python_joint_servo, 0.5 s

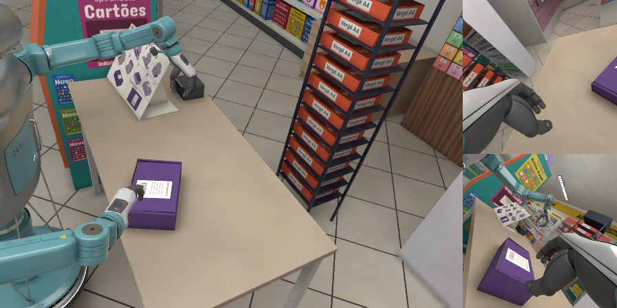R joints 124 73 -124 101 -12 43 92, 514 -246 170, 18 50 -85, 28 80 53, 50, tips 15 14 125, 21 79 125, 4 79 126. L joints 103 37 -60 76 74 -93 25, 630 235 256, -19 -4 -98, -96 20 18, 26, tips 15 -26 124, 21 -67 125, 4 -67 126. Torso joints 203. Base. Camera 632 -857 897, 16 75 -64, 99 -10 13
right.servo_j([2.169, 1.283, -2.158, 1.769, -0.215, 0.751, 1.598])
right.gripper.move(0.050)
right.move_thumb(0.015, 0.014, 0.125)
right.move_index(0.021, 0.079, 0.125)
right.move_middle(0.004, 0.079, 0.126)
left.servo_j([1.795, 0.648, -1.052, 1.327, 1.297, -1.620, 0.434])
left.gripper.move(0.026)
left.move_thumb(0.015, -0.026, 0.124)
left.move_index(0.021, -0.067, 0.125)
left.move_middle(0.004, -0.067, 0.126)
torso.move(0.203)
base.move(0.000, 0.000, 0.000)

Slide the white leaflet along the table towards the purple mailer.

right.move_thumb(0.015, 0.015, 0.124)
left.servo_j([1.932, 0.722, -1.085, 1.043, 1.251, -1.737, 0.372])
left.move_thumb(0.016, -0.026, 0.124)
left.move_index(0.021, -0.067, 0.126)
